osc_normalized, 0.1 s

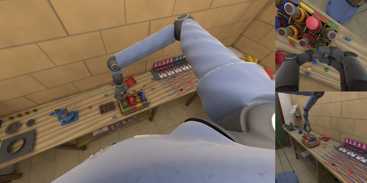R 585 -3 981, 0 1 -100, -57 82 0, 0, tips 0 -7 155, 15 3 157, -15 3 157. Base. Head -15 57. Camera 124 -23 1743, 52 -14 -84, -26 -97 0

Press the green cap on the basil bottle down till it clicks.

[-0.001, 0.002, -0.014, 0.000, 0.000, 0.000, 1.00, 0.000, 0.000, 0.000, 0.000, 0.000, 0.000, 0.000, 0.000, 0.000, 0.000, 0.000, 0.000, 0.000, 0.000]
